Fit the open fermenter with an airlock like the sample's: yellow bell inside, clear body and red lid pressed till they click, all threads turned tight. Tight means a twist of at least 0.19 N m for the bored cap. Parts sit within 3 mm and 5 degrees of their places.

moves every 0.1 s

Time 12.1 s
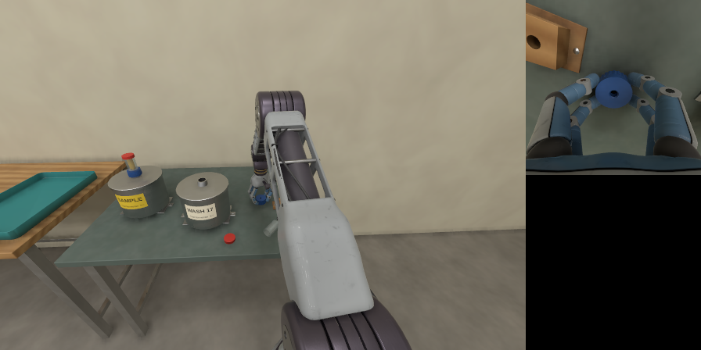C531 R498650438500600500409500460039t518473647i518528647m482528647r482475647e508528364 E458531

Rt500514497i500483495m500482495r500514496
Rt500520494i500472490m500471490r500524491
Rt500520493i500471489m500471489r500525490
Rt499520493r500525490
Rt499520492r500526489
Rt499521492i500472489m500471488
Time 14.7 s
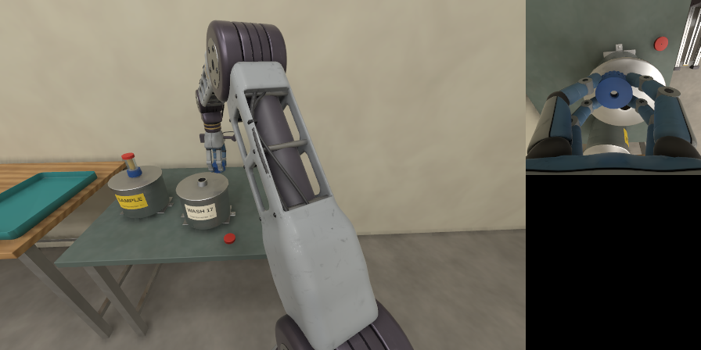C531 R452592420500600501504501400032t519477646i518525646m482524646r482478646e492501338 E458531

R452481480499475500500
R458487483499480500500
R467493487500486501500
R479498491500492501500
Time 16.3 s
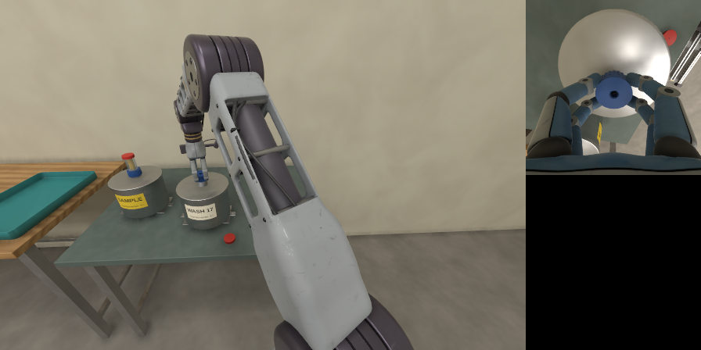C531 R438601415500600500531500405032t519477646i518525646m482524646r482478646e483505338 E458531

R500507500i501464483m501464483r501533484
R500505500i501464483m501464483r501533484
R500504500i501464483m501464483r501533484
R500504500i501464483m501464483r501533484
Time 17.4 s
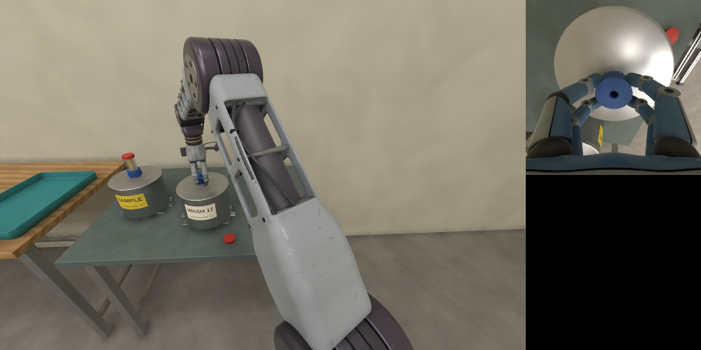C531 R437604415500600500526500404032t519477646i518525646m482524646r482478646e483506338 E458531

R501501501500535500500i502465484m502464484r502533485
R501501501500548500500i502465484m502464484r502533485
R501501500500554500500i502465484m502464484r502533485
R501501500500555501500i502465484m502464484r502533485
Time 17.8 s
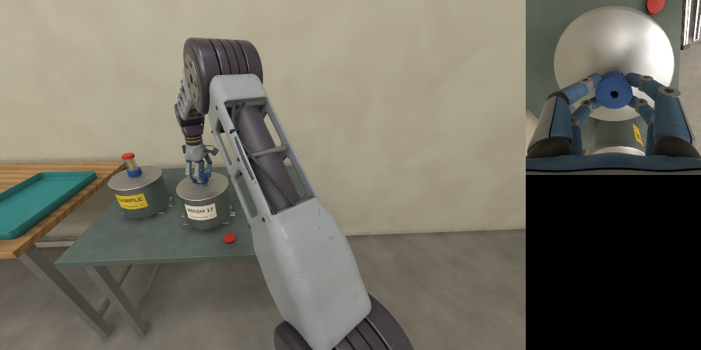C531 R438604415500600500467500406032t519477646i518525646m482524646r482478646e483506338 E458531

R501501500500555501500i502465484m502464484r502533485
R501501500500555500500i502465484m502464484r502533485
R500501500500555500500i502465484m502464484r502533485
R500501500500555500500i502465484m502464484r502533485
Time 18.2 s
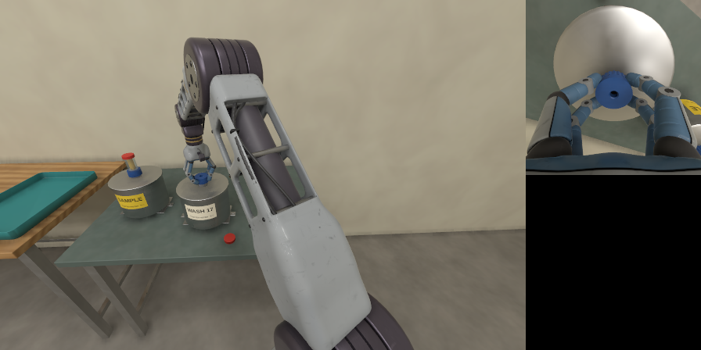C531 R438604415500600500410500456032t519477646i518525646m482524646r482478646e483506338 E458531

R501501500500555501500i502465484m502464484r502533485
R501501500500555501500i502465484m502464484r502533485
R500501500500555500500i502465484m502464484r502533485
R500501500500555500500t498525490i502464484m502464483r502533485
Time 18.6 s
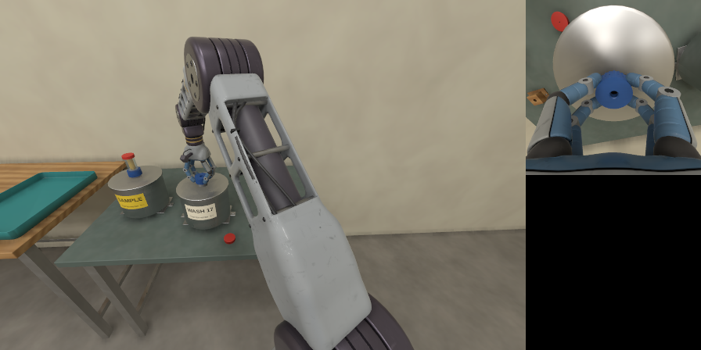C531 R438604415500600500405500532032t519477646i518525646m482524646r482478646e483506338 E458531

R500501500500555500500i502465484m502464483r502533485
R500501500500555501500i502465484m502464484r502533485
R500501500500555501500i502465484m502464484r502533485
R500501500501555500500i502465484m502464484r502533485
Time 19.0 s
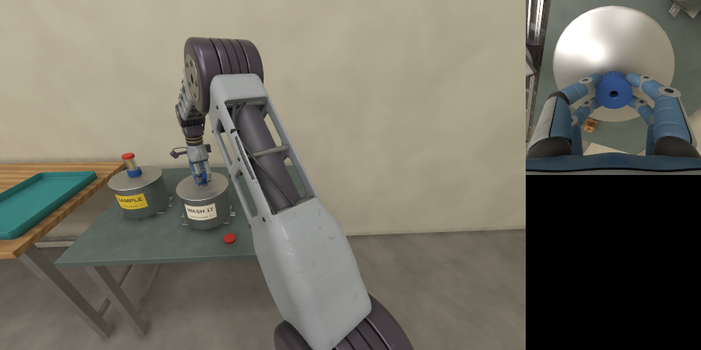C531 R438604414500600500455500589032t519477646i518525646m482524646r482478646e483506338 E458531

R500501500500554500500i502465484m502464483r502533485
R500501500500554500500i502465484m502464483r502533485
R500501500500555500500i502465484m502464483r502533485
R500501500501555500500i502465484m502464484r502533485
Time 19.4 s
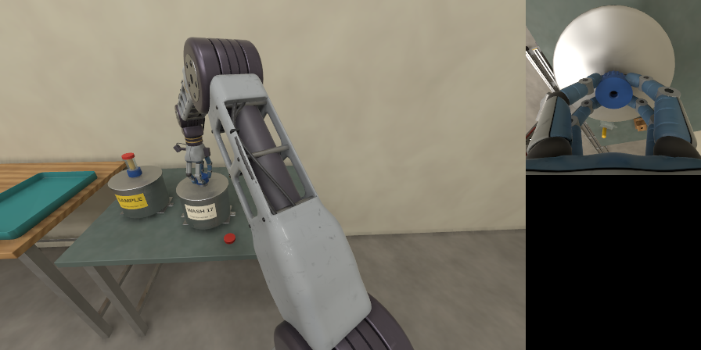C531 R438604414500600499530500595032t519477646i518525646m482524646r482478646e483506338 E458531

R500501500501555501500i502465484m502464484r502533485
R500501500500555501500i502465484m502464483r502533485
R500501501500555500500i502465484m502464483r502533485
R500501501500555500500i503465484m503464483r503533485
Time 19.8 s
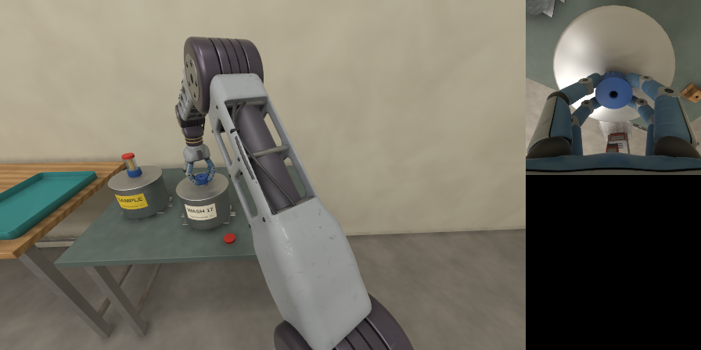C531 R438604414500600500588500547032t519477646i518525646m482524646r482478646e483506338 E458531

R500501501500555500500i503465483m503464483r503533484
R500501501500555500500i503465484m503464484r503533485
R500501501500555500500i503465484m503464484r503533485
R500501501500553500500i503465484m503464484r503533485
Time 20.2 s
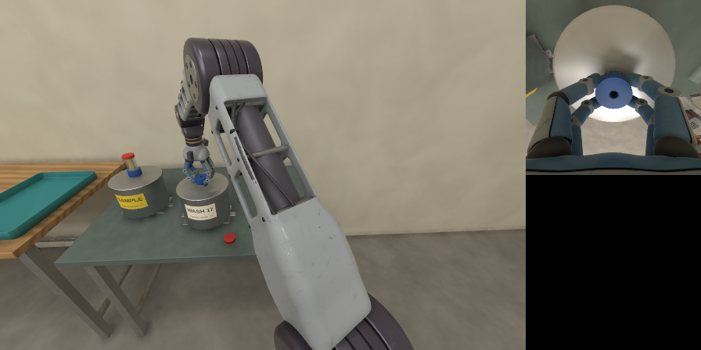C531 R437604414500600500596500471032t519477646i518525646m482524646r482478646e483506338 E458531

R500501501500546500500i503465484m503464483r503533485
R500501501500537500500i503465484m503464483r503533485
R500501500500522500500i503465484m503464484r503533485
Ri503465484m503464484r503533485
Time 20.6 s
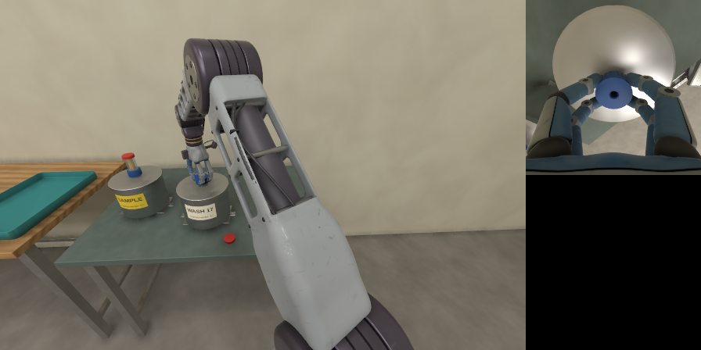C531 R437604415500600500569500427032t519477646i518525646m482524646r482478646e483506338 E458531

Ri503465484m503464483r503533485
Ri503465484m503464483r503533485
Rt499519493i502472489m502472489r502526490
R500501500500499500500t500507498i501490497m501490497r501509497
R500501500500498500500t500499500i500500501m500500501r500500501
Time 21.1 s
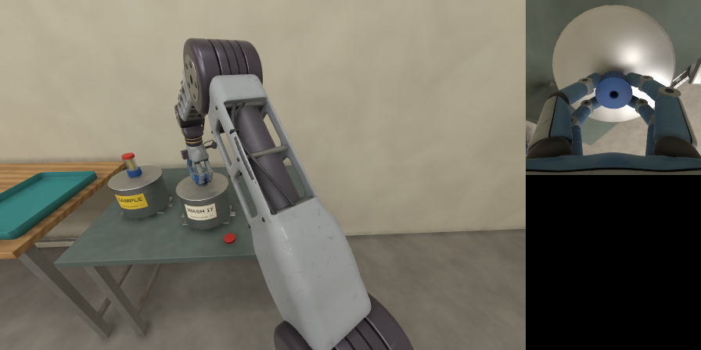C531 R437604414500600500568500427034t519476646i518526646m482525647r482477646e482506338 E458531

R500501500500497500500i500501500m500501500r500499500
R500501500500495500500
R500501500500488500500t499500500
R500501500500478500500t499498500i500502500m500502500r500498500
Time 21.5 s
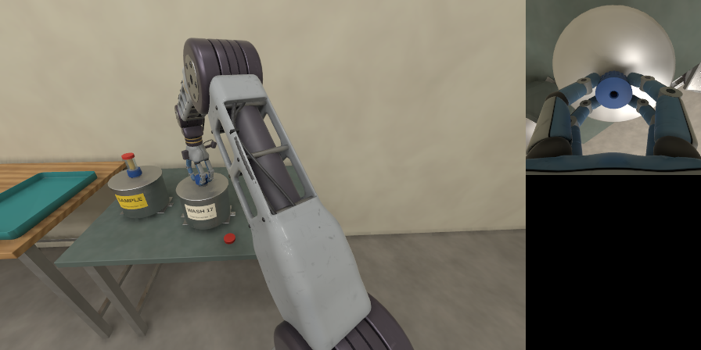C531 R437604414500600500577500436037t519474647i518527646m482527647r482475646e483506338 E458531

R500501500500464500500t499493500i500506500m500506500r500493500
R500501500500453500500t499489500i500510500m500510500r500488500
R500500500500447500500t500492500i500507500m500507500r500491500
R500500500501446500500t500497500i500503500r500496500
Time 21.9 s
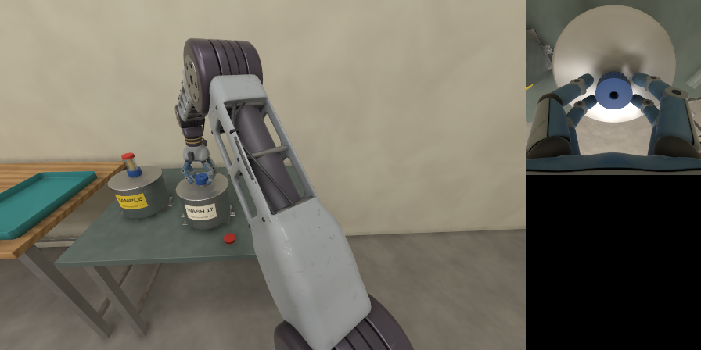C531 R437605414500600500600500497055t518464647i518536646m482535647r482465646e483507338 E458531

R500500500501446500500
R501500499500446499500m500499500
R501500500500446499500
R500500500500446500500
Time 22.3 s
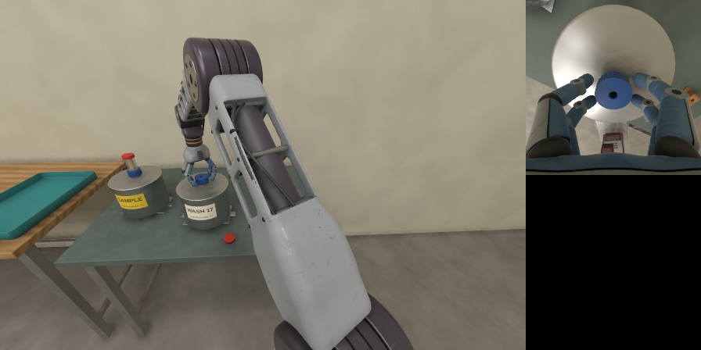C531 R438605414500600500574500567055t518465647i518535646m482535647r482465646e483506338 E458531

R500500500500446500500
R501500500500446500500
R501499500500446499500
R500500500500446499500
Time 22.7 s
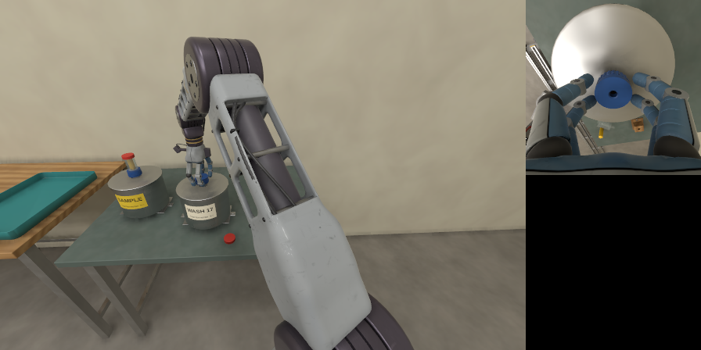C531 R438605414500600500507500600055t518465647i518535646m482535647r482465646e483506338 E458531

R499500500500445500500
R500500501500445500500
R501500501500446500500
R500500500500446499500
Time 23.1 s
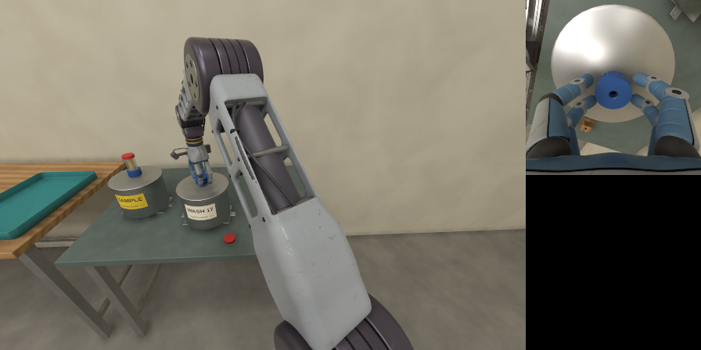C531 R438605415500600500435500576055t518465647i518535646m482535647r482465646e483506338 E458531

R500500500500446499500
R500500500500446499500
R500500501500446500500
R500500500500446500500
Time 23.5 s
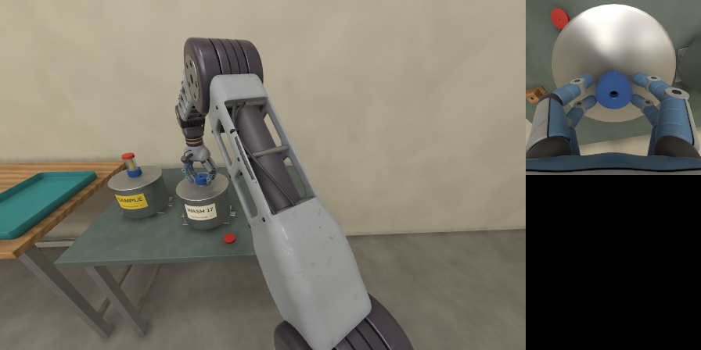C531 R438605415500600500400500510055t518465647i518535646m482535647r482465646e483506338 E458531

R500500500500446500500
R500500500500446499500
R499500501500446499500
R499500500500445499500
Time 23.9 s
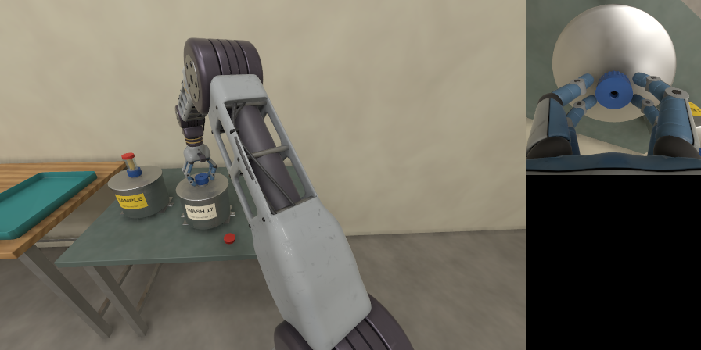C531 R438605415500600500422500438055t518465647i518535646m482535647r482465646e483506338 E458531

R500500500500445500500
R500500500500446500500
R500500500500446500500
R499500500500447499500
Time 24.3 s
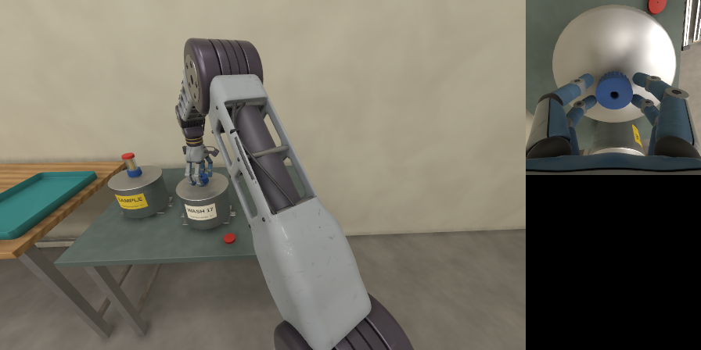C531 R438605415500600500487500401055t518465647i518535646m482535647r482465646e483506338 E458531

R499500500500454499500
R499500500500464500500
R500500500500479500500
R501500500500492500500
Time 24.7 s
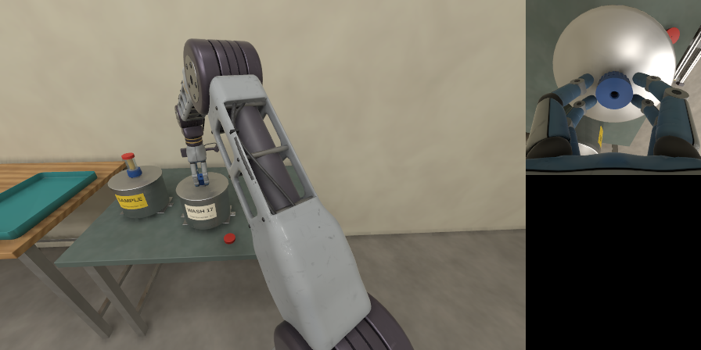C531 R437605415500600500530500405055t518465647i518535646m482535647r482465646e482507338 E458531

hold
hold
R500500500500501500500t500502500i500498500m500498500r500501500
R500500500500502500500t500505500i500495500m500495500r500505500
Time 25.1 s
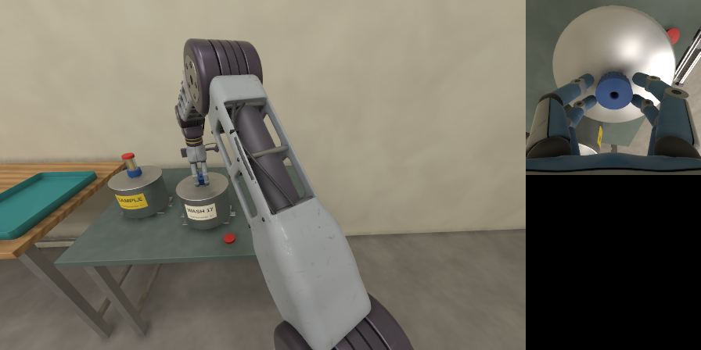C531 R438605415500600500530500405053t518466647i518535646m482534647r482466646e483507338 E458531

R500500500500503500500t500505500m500495500
R500500500500503500500t500505500i500495500m500495500r500505500
R500500500500503500500t500505500i500495500m500495500r500505500
R500500500500504500500t500505500i500495500m500495500r500505500
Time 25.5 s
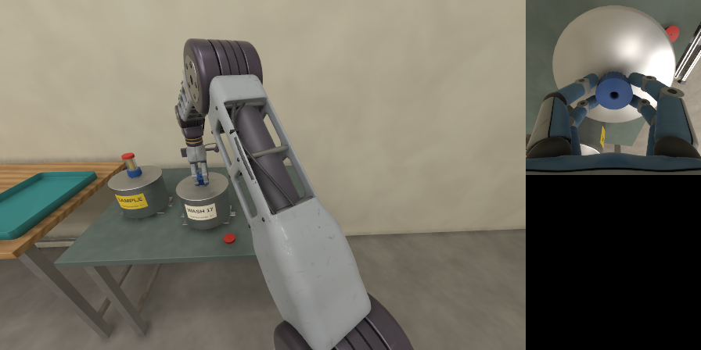C531 R438605415500600500526500403040t518472647i518529647m482528647r482472646e483507338 E458531

R500500500500508500500t500505500i500495500m500495500r500504500
R500500500500514500500t500505500i500501500m500500499r500504500
R500500500500530500500t500504499i500494499m500493498r500506499
R500501500500545500500t500513495i500479493m500478493r500519494
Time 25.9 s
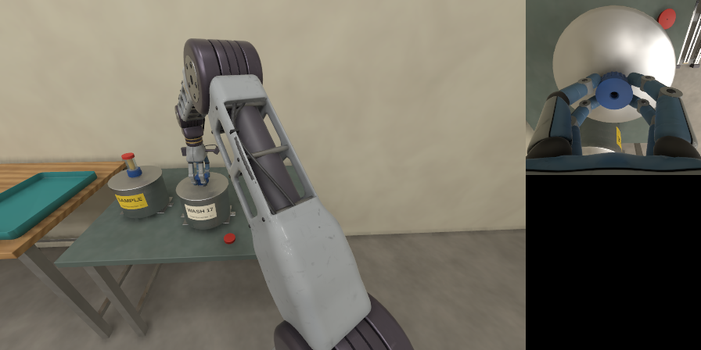C531 R438605415500600500495500400036t518476647i518527647m482527646r482475646e483507338 E458531

R500501500500553500500t500522491i500466486m500466486r500531487
R500500500500555501500t500524490i500464484m500464484r500534484
R500500501500555501500
R500499501500555500500t499523490i500466485
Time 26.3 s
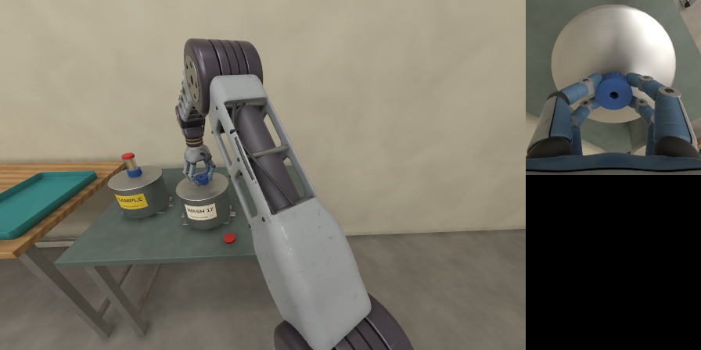C531 R438605415500600500427500432031t519478646i518525646m482524646r482476646e483507339 E458531

R500499501500555500500r500533485
R500499500500555500500
R501499500500555500500
R501499500500555500500
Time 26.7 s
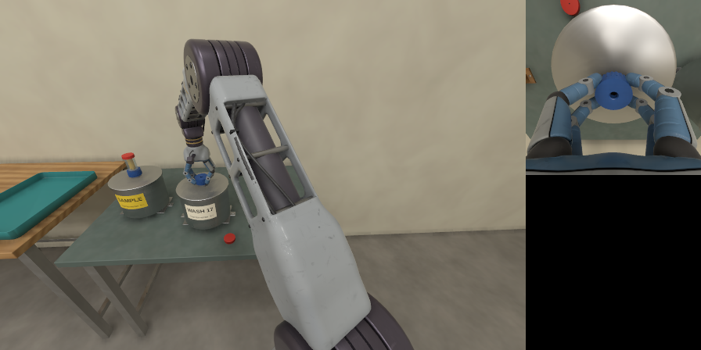C531 R438605414500600499400500503031t519478646i518525646m482524646r482476646e483507339 E458531

R501499500501555501500
R500499500501555501500
R500499500500555500500
R500499500500554500500
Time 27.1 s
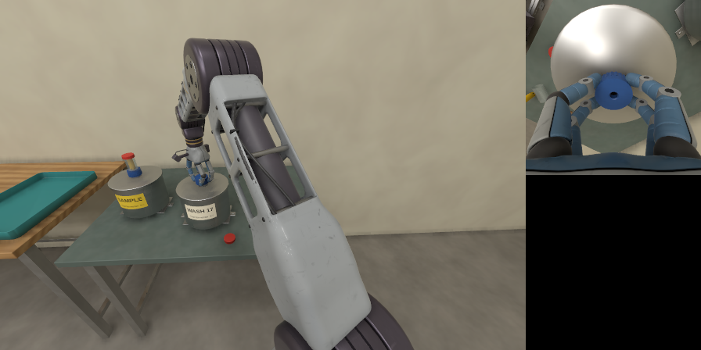C531 R438605414500600500431500572031t519478646i518525646m482524646r482476646e483506338 E458531

R500499500500554500500
R500499500500555501500
R500499500500555501500
R500499500500555500500
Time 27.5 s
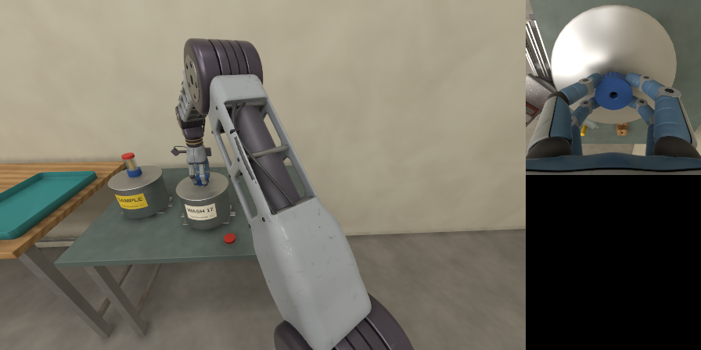C531 R438605414500600500501500600031t519478646i518525646m482524646r482476646e483507338 E458531

R500499500500555500500
R500499500500555500500
R500499500501555500500
R500499500501555500500
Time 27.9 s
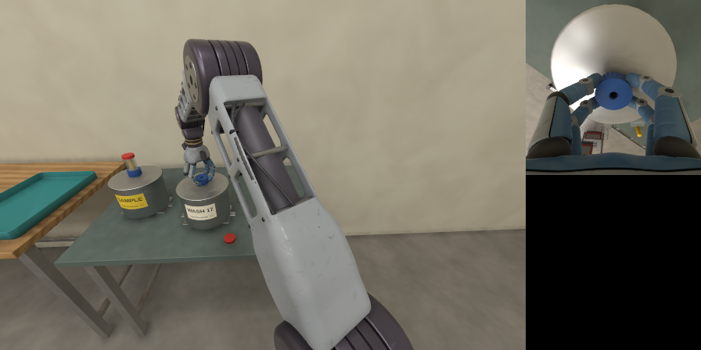C531 R438605414500600500571500570031t519478646i518525646m482524646r482476646e482507338 E458531

R500499500500555501500
R500499500500555501500
R500499500500555500500
R500499500500555500500
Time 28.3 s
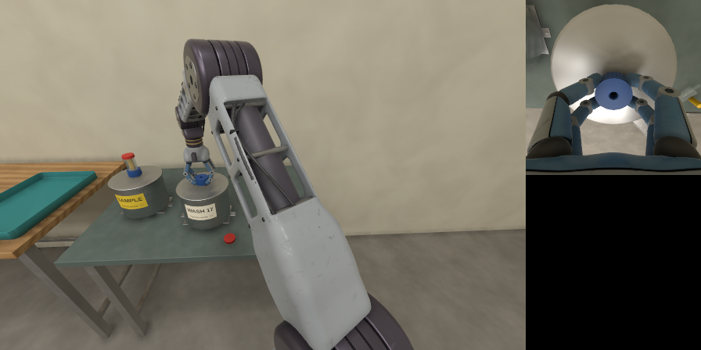C531 R438606414500600500600500500031t519478646i518525646m482524646r482476646e482507338 E458531

R500499500500555500500
R500499500500553500500
R500499500500546500500
R500499500501537500500
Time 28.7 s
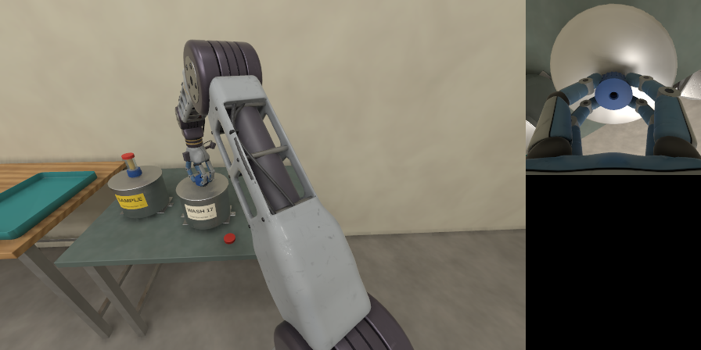C531 R438606414500600500577500436031t519478646i518525646m482524646r482476646e482507339 E458531

R500499500501522500500
Ri501466485m501466485r501533485
hold
R500499500500500500500
Rt499517494i501474490m501474490r501526490
R500499500500499500500t500506499i500491498m500491498r500509498
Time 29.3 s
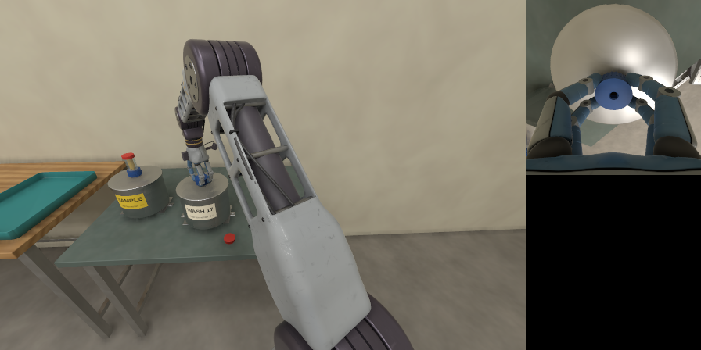C531 R438606414500600500568500426031t519478646i518525646m482524646r482476646e482507339 E458531

R500499500500498500500t500499500i500500501m500500501r500500501
R500499500500497500500i500501500m500501500r500499500
R500500500500495500500t500500499
R500500500500488500500t500500499i500500499m500500499r500500499
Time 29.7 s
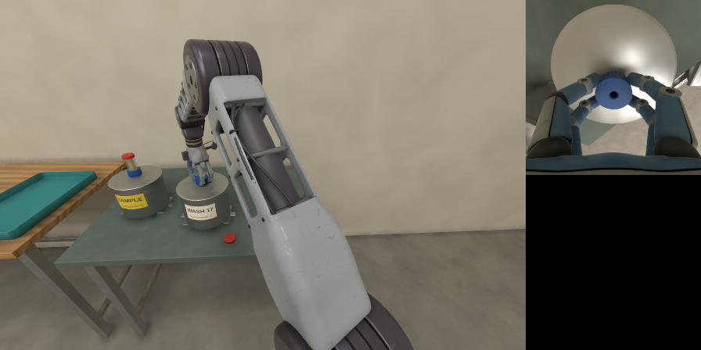C531 R438605415500600500571500429036t520475646i518527647m482526647r482474646e482507339 E458531

R500500500500479500500t500498499i500502499m500502499r500498499
R500500500500468500500t499492500i500506500m500507500r500494500
R500500500500459500500t499489501i500509500m500510500r500491500
R500500500500455500500i500506500r500493501
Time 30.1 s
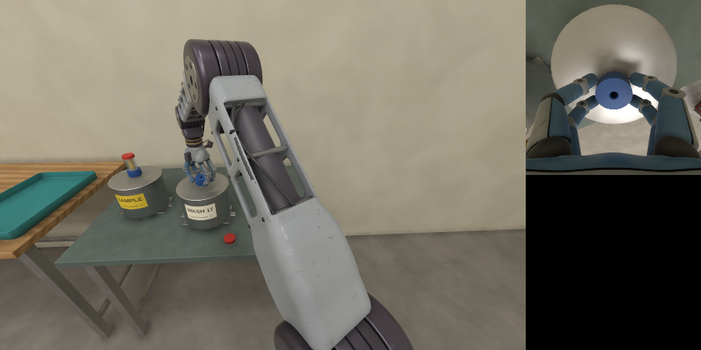C531 R437606415500600500593500464049t519468646i518533646m482532646r482469646e482507339 E458531

R500500499500454500500t500497500m500503500
R500500499500454500500r500499500
R500500500500454500500t500501500
R500500500500454500500
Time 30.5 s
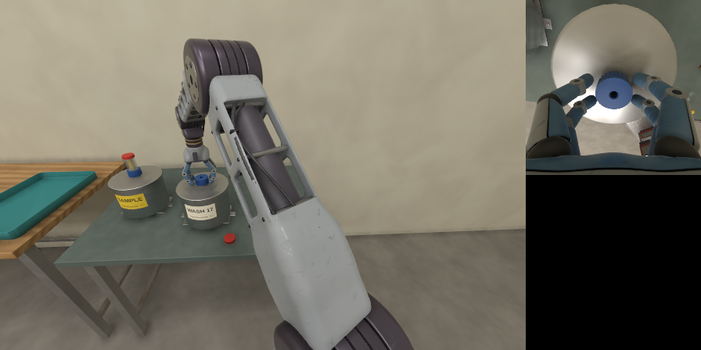C531 R437605414500600500596500528055t519465646i518535646m482535646r482465646e482507338 E458531

R501500500500455500500
R501500500500461500500
R500500500500470500500
R500500500500482500500
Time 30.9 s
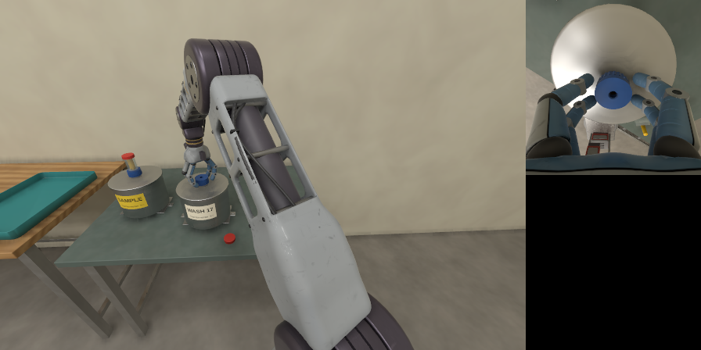C531 R438605414500600500567501574054t519465646i518535646m482535646r482465646e483507339 E458531

hold
hold
hold
R500500500500501500500t500501500i500499500m500499500r500501500
R500500500500502500500t500505500i500496500m500495500r500505500
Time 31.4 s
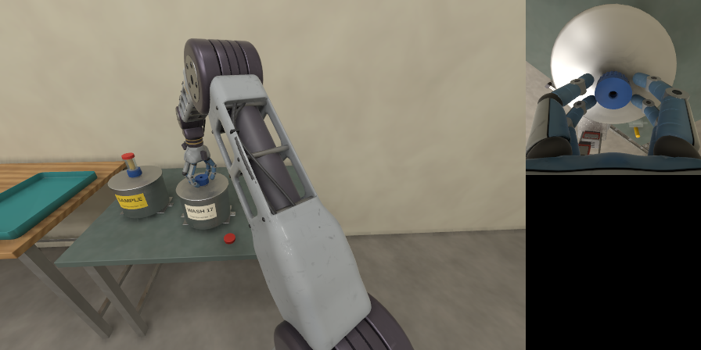C531 R438605414500600500562501578054t519465646i518535646m482535646r482465646e483507339 E458531

R500500500500503500500
R500500500500503500500t500505500i500496500m500495500r500505500
R500500500500503500500t500505500i500496500m500495500r500505500
R500500500500504500500t500505500i500496500m500495500r500505500
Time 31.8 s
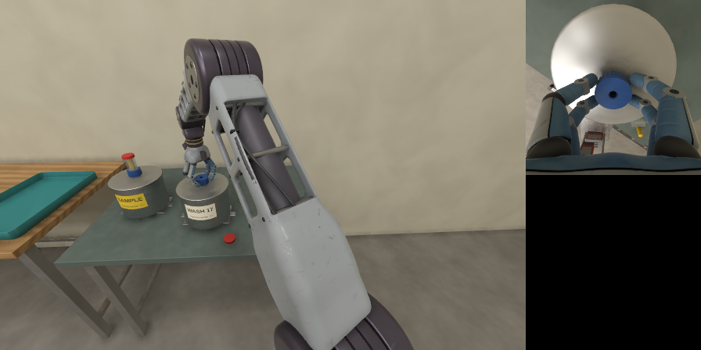C531 R438605414500600500565501576044t519472646i518531646m482530646r482471646e483507339 E458531

R500500500500508500500t500505500i500496500m500495500r500504500
R500500500500512500500t500499500i500496500m500496500r500504500
R500500500500514500500t500499500i500496500m500496500r500499500
R500501500500515500500t500501500i500501500m500499500r500501500
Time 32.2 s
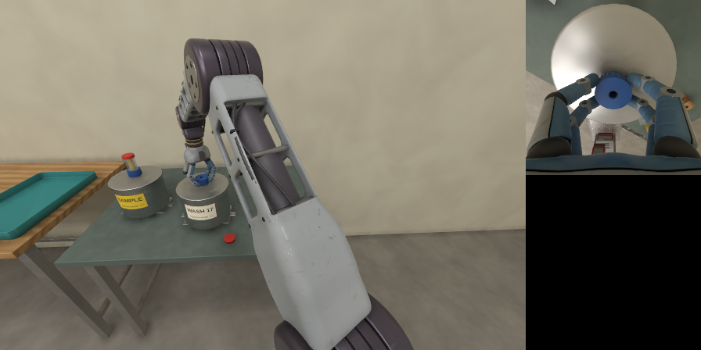C531 R438605414500600500576501565039t519473647i518527646m482526647r482474647e483507338 E458531

R499501500500515500500t500511497i500488497m500487496r500514496
R499500500500515500500t500521493i500475491m500474490r500527490
R500500500500515500500t500526489i500465485m500464483r500535484
R500500500500514500500r500533485
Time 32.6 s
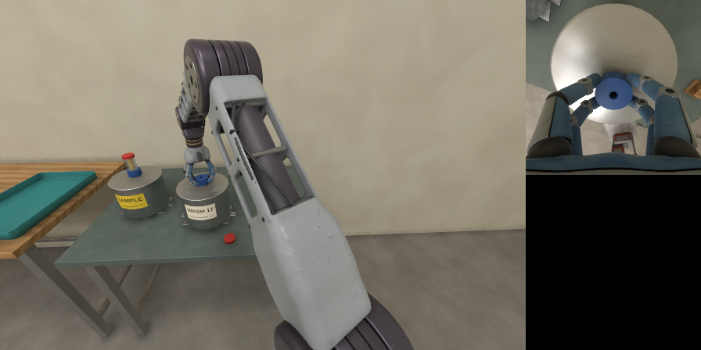C531 R438606414500600500588500548033t519476646i518525646m482524646r482477646e482507339 E458531

R500499500500514500500t499518494i500475491m500473490r500525491
R500499500500515500500t499516495i500477492m500475491r500523492
R500499500500515500500
R500499500500515500500
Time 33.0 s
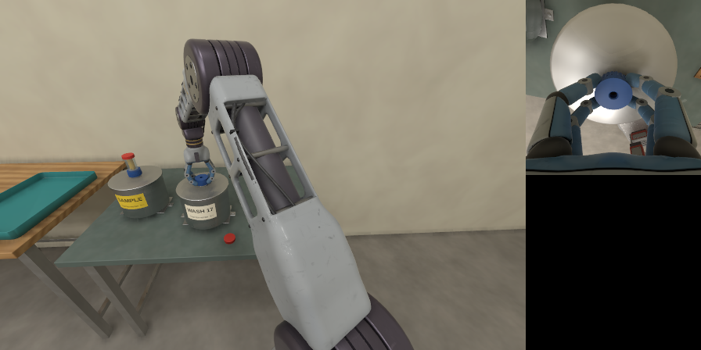C531 R438606414500600500596500529033t519476646i518525646m482524646r482476646e482507339 E458531

R500500500500515500500
R500500500500515500500
R500500500500514500500
R500499500500514500500
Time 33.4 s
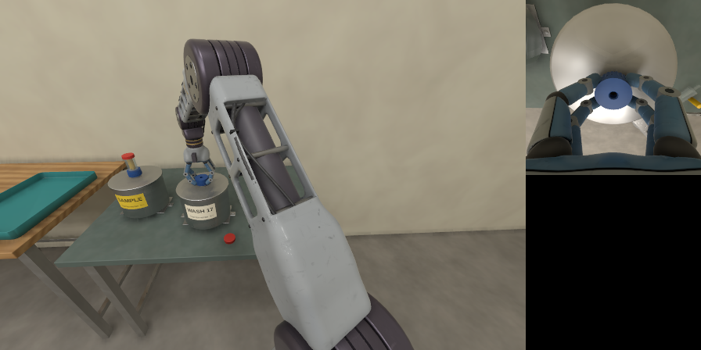C531 R438606414500600500600500508033t519476646i518525646m482524646r482476646e482507339 E458531

R500499500500515500500
R500500500500515500500
R500500500500515500500
R500499500500514500500
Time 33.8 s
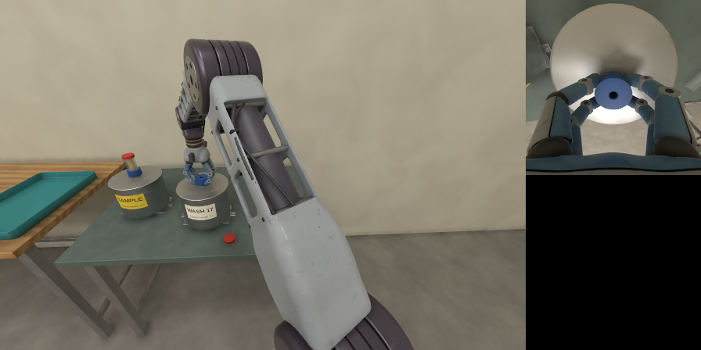C531 R438606414500600500599500487033t519476646i518525646m482524646r482476646e482507339 E458531

R500499501500514500500t499519492i500474489m500472488r500527489
R500500501500515500500t499522491i500470487m500468486r500530487
R500500500500515500500t500524490i500467485m500465484r500533485
R500499500500515500500
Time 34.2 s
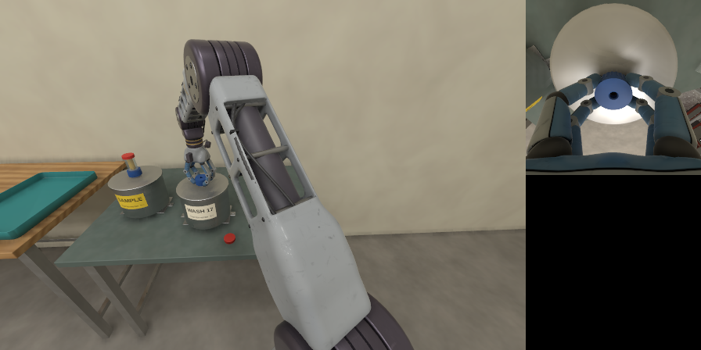C531 R438606414500600500594500467032t519476646i518524646m482524646r482477646e482507339 E458531

R500499500500511500500
R500499501500508500500t499524490
R500500500500499500500
hold
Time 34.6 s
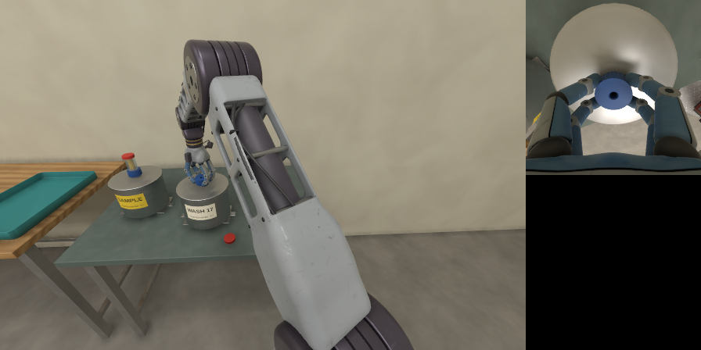C531 R438606414500600500591500459032t519476646i518524646m482524646r482477646e482507339 E458531

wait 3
Rt499519493i500473489m500472488r500527489
R500501500t500507498i500489497m500489497r500511497
R500500500t500499500i500500501m500500501r500500501
R500499500i500501500m500501500r500499500
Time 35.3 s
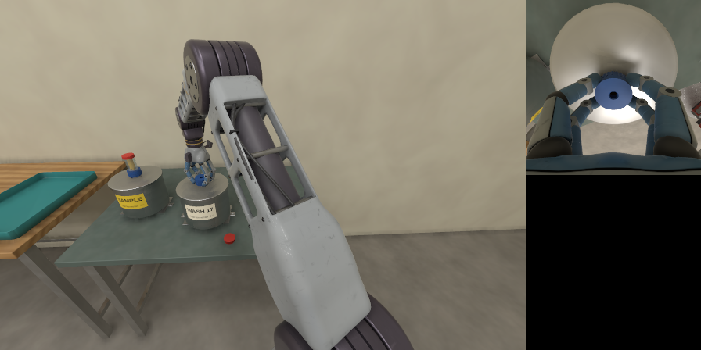C531 R437606414500600500592500460035t519475646i518526646m482525646r482476646e482507339 E458531

R500498500
R500495500t500500499i500500499m500500499r500500499
R500484500502500501500t500498500i500502500m500502500r500499500
R503472498504501502500t500494500i500506500m500506500r500493500
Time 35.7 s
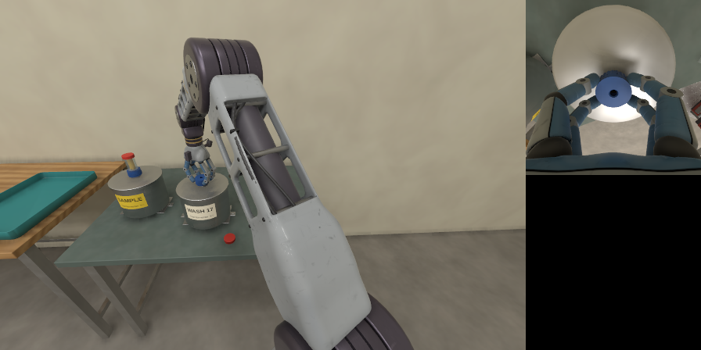C531 R438603414499600500592501460038t519474646i518528646m482527646r482474646e483506338 E458531

R519468492504502500500t499490500i500510500m500510500r500488500
R533473488503503498500t499492500i500507500m500508500r500491500
R527483490501503498500
R511494496m500501500r500499500
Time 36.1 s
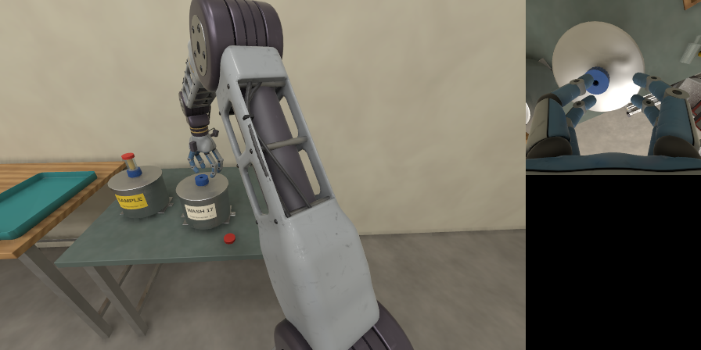C531 R447592411500600505590502457055t518464646i518536646m482536646r482464646e490496330 E458531

hold
R500500500500500499500
hold
hold
